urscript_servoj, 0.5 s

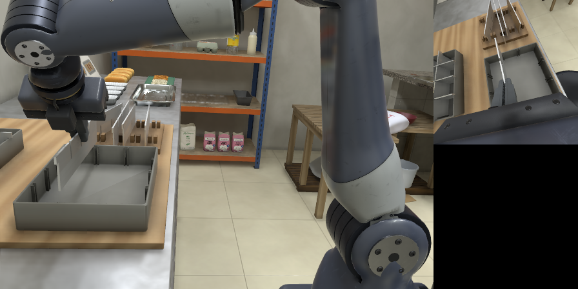R joints 4 25 77 -41 79 -85, 506 -174 123, -1 -64 -77, -100 1 0, 2. Torso joints 293. Base. Camera 347 440 329, -11 -94 -33, -99 9 7
servoj([0.0700, 0.4305, 1.3400, -0.7073, 1.3805, -1.4916])
rq_move(249)
set_torso([0.293])
set_base([0.000, 0.000, 0.0000])

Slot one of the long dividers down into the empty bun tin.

servoj([0.0756, 0.4442, 1.3590, -0.7058, 1.3478, -1.4722])
rq_move(254)
